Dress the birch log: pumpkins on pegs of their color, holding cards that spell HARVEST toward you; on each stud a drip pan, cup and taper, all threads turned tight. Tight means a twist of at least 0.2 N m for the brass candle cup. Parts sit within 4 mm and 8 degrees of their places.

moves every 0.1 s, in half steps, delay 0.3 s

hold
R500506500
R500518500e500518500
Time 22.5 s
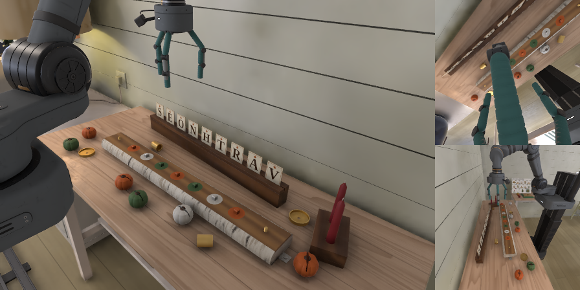C529 R473562461501600501574500433128e446473411

R500526500e500530500
R500524500e499528498
R501512502e500514500
hold
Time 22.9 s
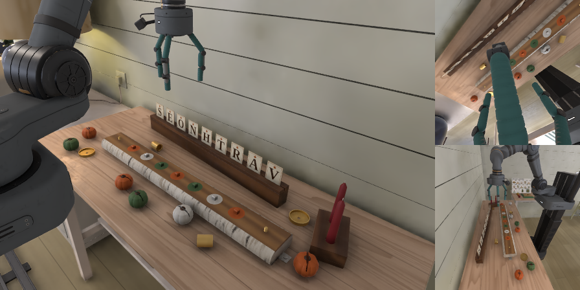C529 R473565461501600500574500433128e446474411

hold
hold
hold
R482522487500500500460
R462546473500500500460
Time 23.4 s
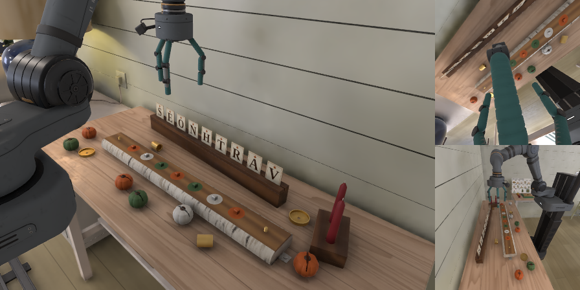C529 R473567461501600501574500433128e446478411

R450560463500500500460
R444566460500500500460
R441570459500500500460
R441570459500500500466
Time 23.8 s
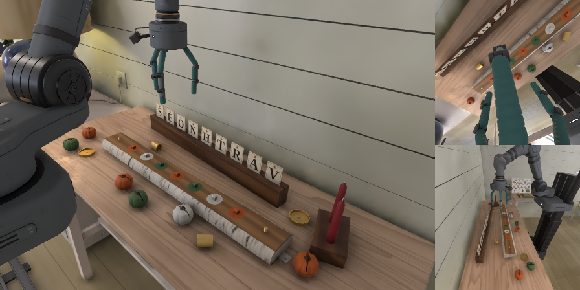C529 R468574458501600501574500433117e443477409

R443572458
R443572458498500501500
R443570458
R441570459
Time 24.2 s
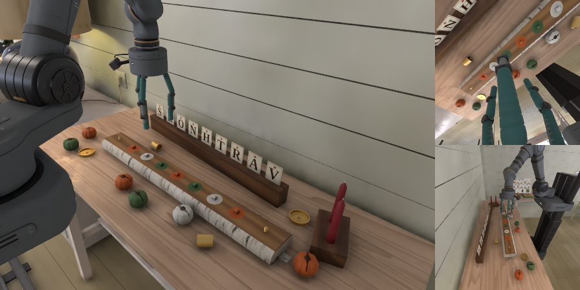C529 R455590449501600501574500433081e437476409

R441570459
R448570462
R460564472
R473552480
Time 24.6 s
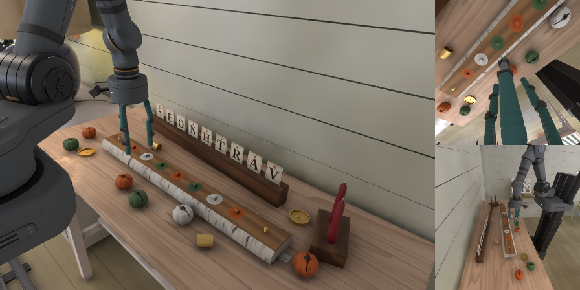C529 R441606439500600500574500433070e433478415

R488528491
hold
R500498500
hold
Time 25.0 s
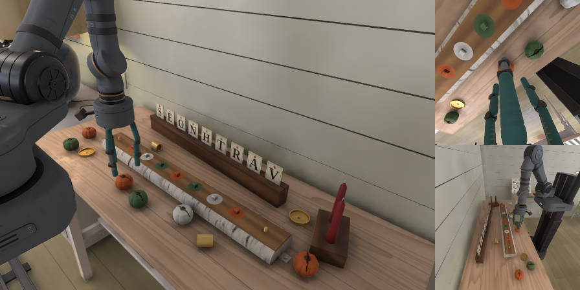C529 R433619433500600500574500433070e431486426

hold
R499526503e501524518
R498552505e507546537
R497558504e509556541
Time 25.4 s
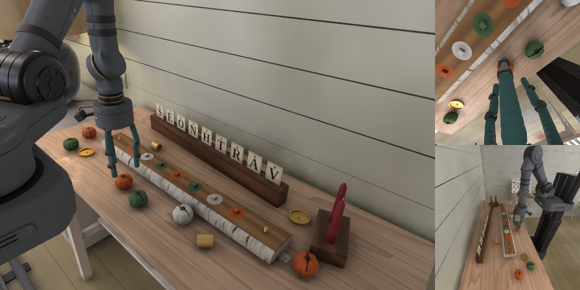C529 R433619433500600500574500433070e431487427

R498552501500500500478e511550533
R500538500
R501524502
R500512500
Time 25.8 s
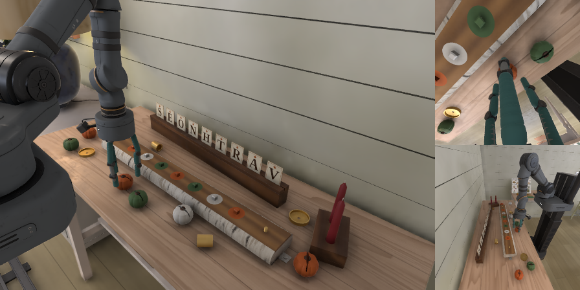C529 R433630434500600500574500433070e432495433

hold
hold
R500500500
R500496500500500500496
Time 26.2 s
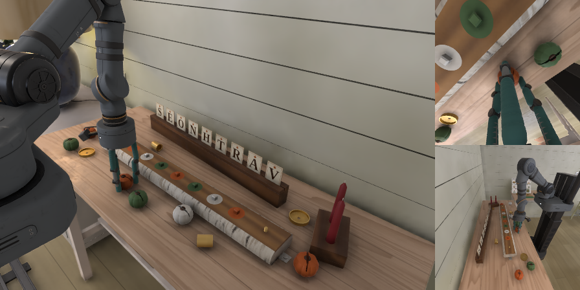C529 R433634434500600500574500433052e433502436

R509476500500502500500
R523454501500508500500
R553448501500518500500
R581454502500526500500
R596460505500528500500
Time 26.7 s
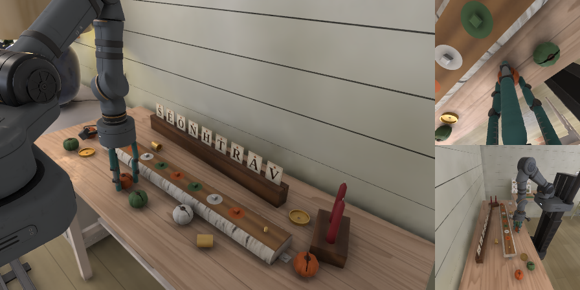C529 R434632434500600500574500432051e434499435

R599464506500528500500
R600466505500528500500
R597468502500526500500e544492465
R581482502500524500500
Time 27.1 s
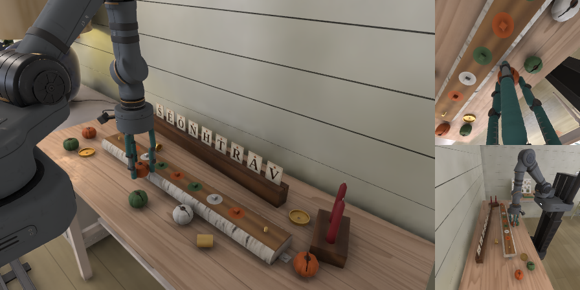C529 R447623434500600500563500422051e443490424

R556498502499520498500
R530506502
R510502501501502497500
hold
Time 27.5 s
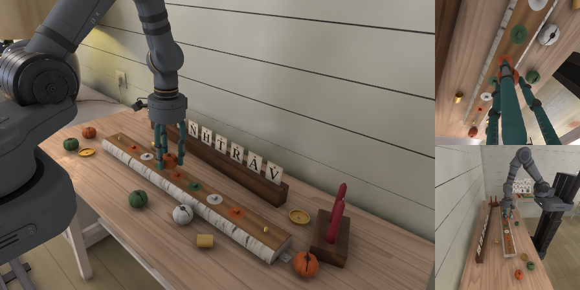C529 R470615435499600500544501410051e454488417

hold
hold
hold
R502516499
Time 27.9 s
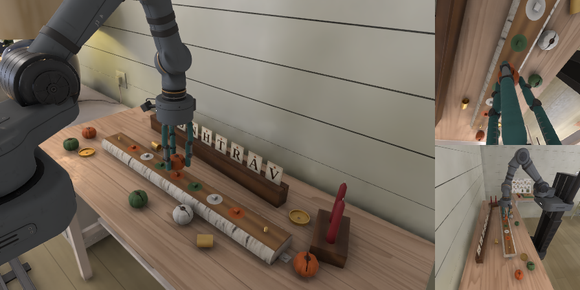C529 R474616435500600500539500408051e456489417

R502532499
R502536499
R500530500
R500518500
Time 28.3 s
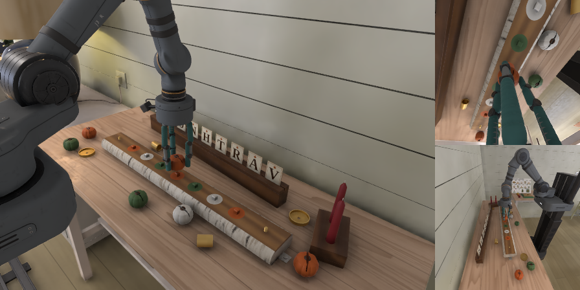C529 R474617435500600500540500408051e457490417

hold
hold
R501502502500500500510
R501502502500500500508
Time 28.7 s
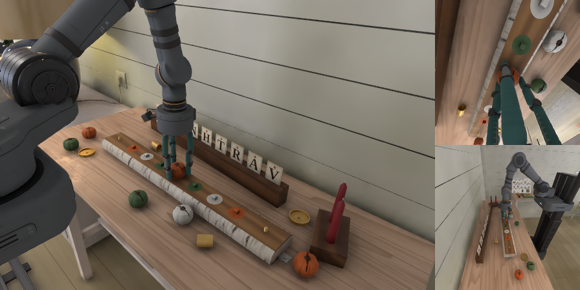C529 R474623435500600500540500408051e460494420

hold
hold
hold
R499498498
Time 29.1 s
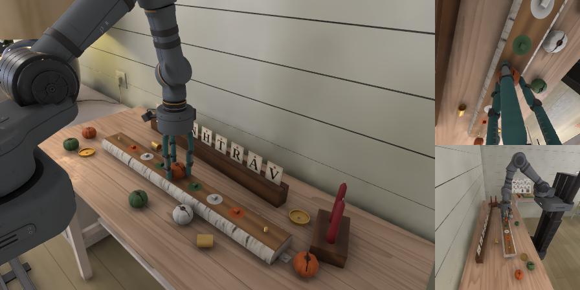C529 R474623435500600500540500408056e460494420

hold
hold
hold
R500474500500502500505
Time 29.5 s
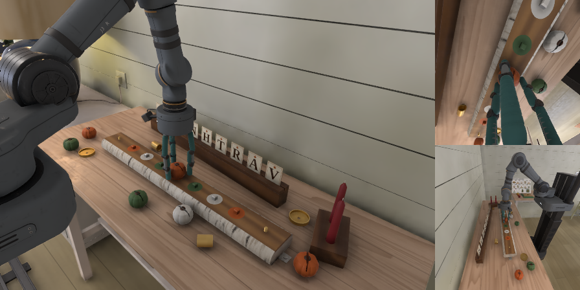C529 R474623435500600500540500408059e460494420

R495448496500504500500
R476440481500510500500
R456446465500518500506
R439474451500520500500
R430506442498518501500
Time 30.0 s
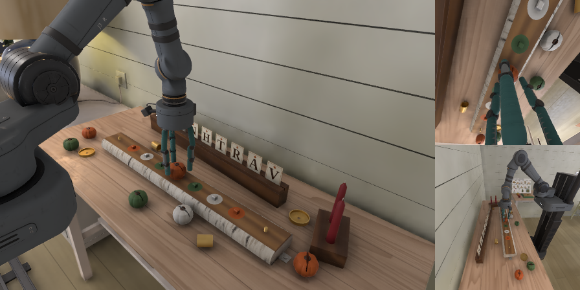C529 R474618435500600500538500408064e457490417

R427524442498518501500e467504493
R431530444498516501500e472514499
R444534455498512501500
R463534470498510501500
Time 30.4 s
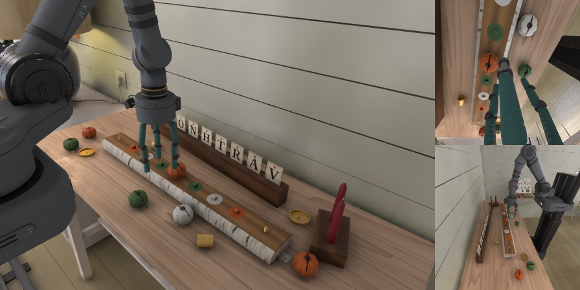C529 R462612425500600501525501403070e448482411

R482522484
hold
R499500498500500500500
R500500500
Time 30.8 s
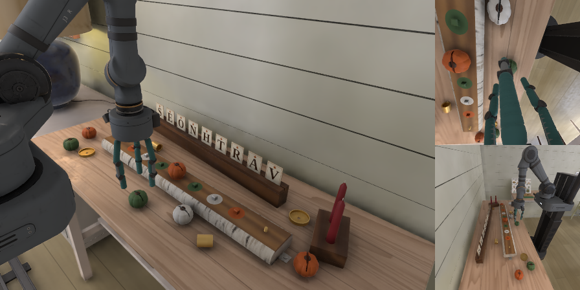C529 R450618416500600500516500401070e445487411

hold
R500504500e495504498
R500524500
R500546500
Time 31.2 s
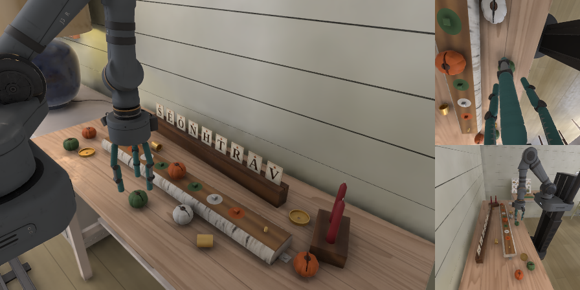C529 R449620414500600500514500401070e445487411

R501554502
R500550500500500500478
R500538500
R500524500
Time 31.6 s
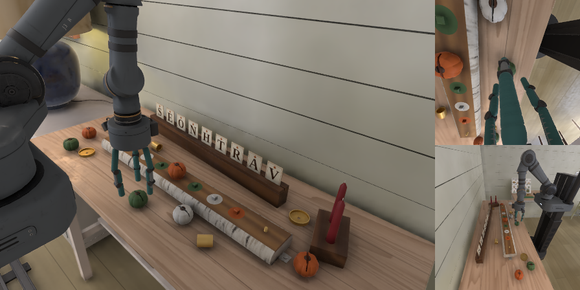C529 R449625414500600500514500401070e447493413

R500512500
hold
hold
R500500500
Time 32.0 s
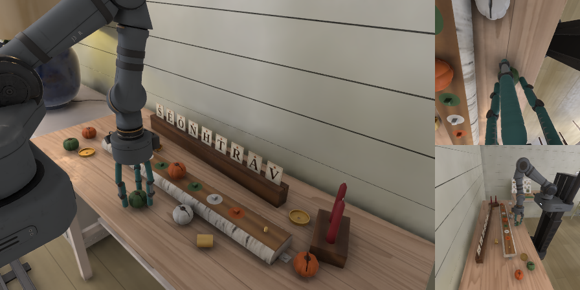C529 R449634414500600500515500401057e452501417

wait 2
R500472500e479470482
R504442503e455442463
R515422503500498500500e446428450
R532416505e453432446
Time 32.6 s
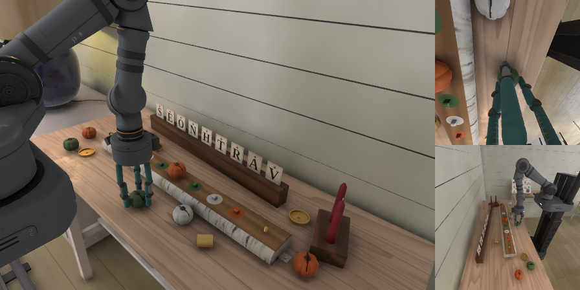C529 R449635414500600500514500401051e452502418

R557428512e471452454
R580446518500498500500
R594466517
R600484521500498500500
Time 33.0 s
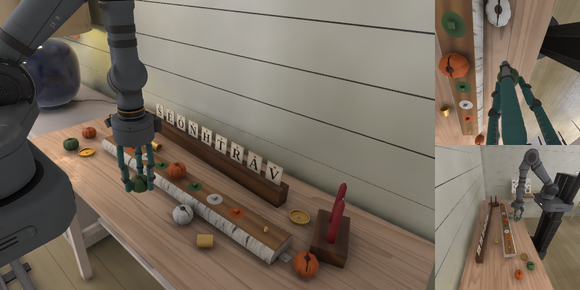C529 R452619415500600500515500401051e442487407

R600498521
R596508518502498499500
R571524514502498499500
R544534510
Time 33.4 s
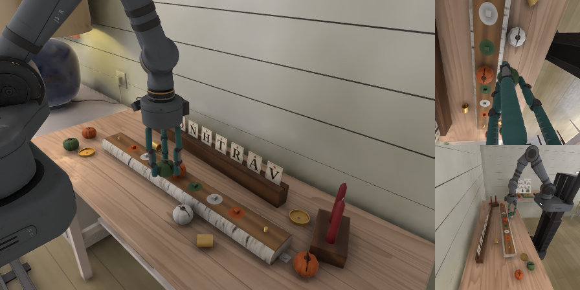C529 R469610418500600500516500401051e447485404

R521524505
R505508502
hold
hold
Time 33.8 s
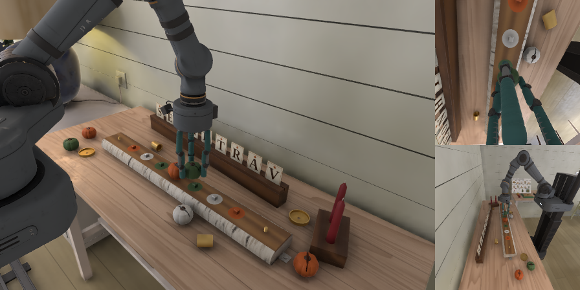C529 R487614421499600500518500402051e460492406

R499516498500502500500
R498530496500504500500
R499534498
R500528500
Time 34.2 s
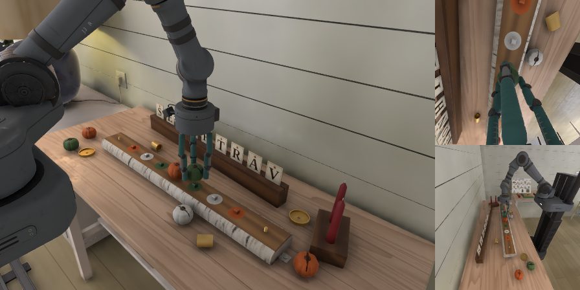C529 R489616422500600500518500402051e461492406

R498518501
hold
hold
R500502500500500500510
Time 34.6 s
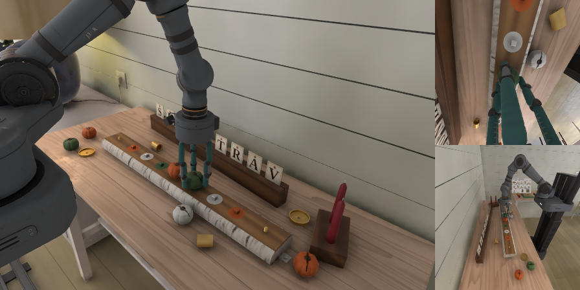C529 R488623421500600500516500401051e464497408

R500500500500500500508
hold
hold
hold
